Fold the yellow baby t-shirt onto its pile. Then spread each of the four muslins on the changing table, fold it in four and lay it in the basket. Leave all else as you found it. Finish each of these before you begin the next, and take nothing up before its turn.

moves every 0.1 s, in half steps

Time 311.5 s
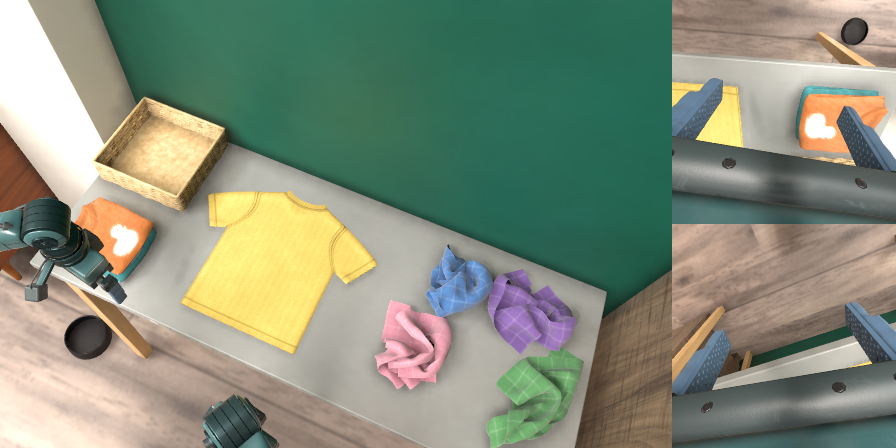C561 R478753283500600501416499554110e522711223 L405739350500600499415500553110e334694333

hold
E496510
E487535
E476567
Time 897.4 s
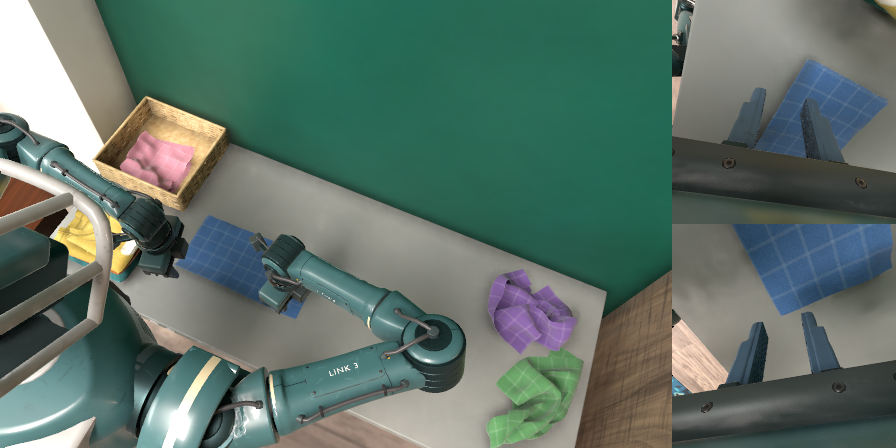C561 R493765355500600504560497580034e546687305 L433767372505600506513494599035e365708404

R501494532499530503500 L524496494497470497500
R501494532497528503500 L522496495497470497500
R498496531497528503500 L522498495498472496500
R498496531499530503503 L522500495498472496503
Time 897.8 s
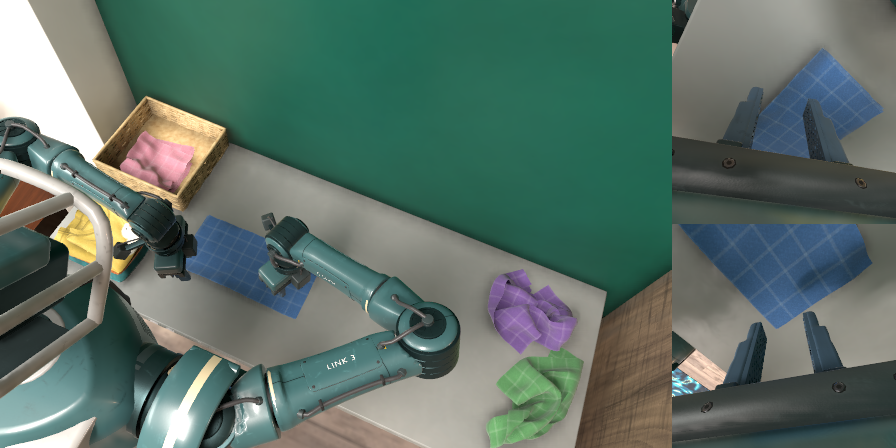C561 R492764362498600503576500564037e544687310 L438767371506600505490496599040e369710404

R498496531499530503500 L524498494497470497500
R496496532498530501500 L524498494497470497500
R495498530496528502500 L522500495497472497500
R495500528496528502500 L522500495497472499500
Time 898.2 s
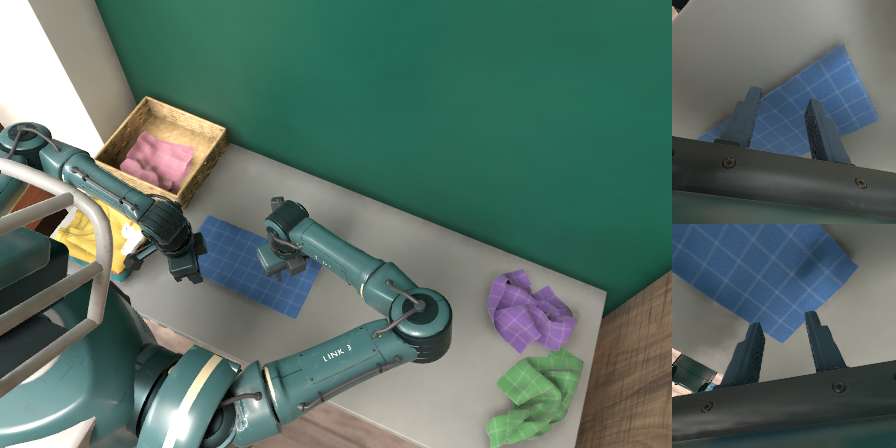C561 R492763369497600501589502546040e542687315 L443767370507600504468498595043e374712403

R493500529498530501500 L524500494497470499500
R492500532498530501500 L524502494497470499503
R490502533498528501500 L522504495499472498500
R489502531497528499500 L523506497499472498500
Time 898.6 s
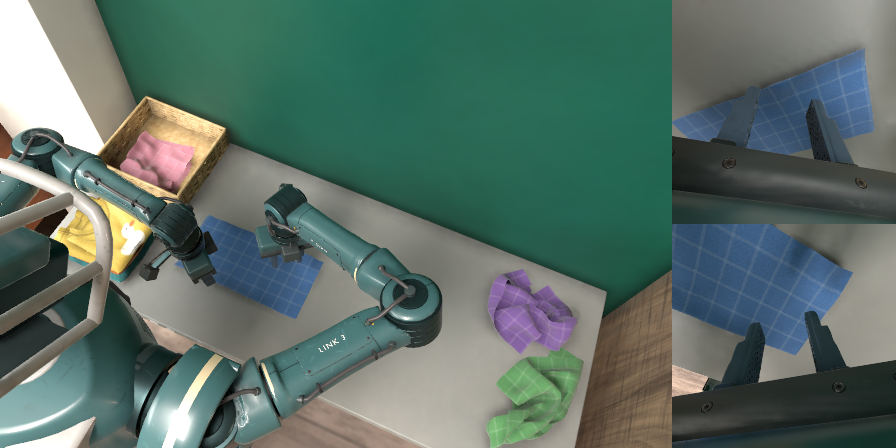C561 R490763375496600500597504525040e539688321 L448767368507600505448500585046e379714401

R487502530497530499500 L524506496497470499500e524504494
R484504533497530499503e479494533 L524508494497470499500
R481504532497528499500 L524508494498472501500
R479504533497528499500 L522510495498472501500
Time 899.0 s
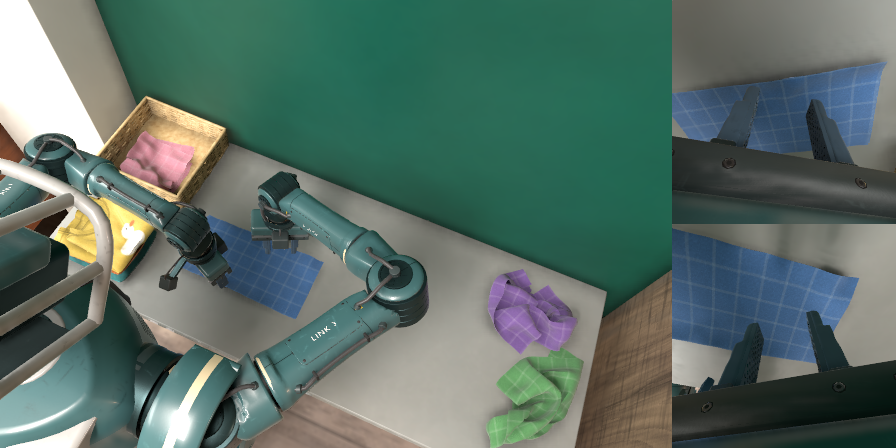C561 R486764382497600498600503503043e535687328 L453769368506600505430501572046e384716400

R477506534497530499500 L524512494500470500500
R477506534497530499500 L524514496500470500503
R475506534497530499500 L524514496500470500500
R473508533497528497500 L524514494500472500500
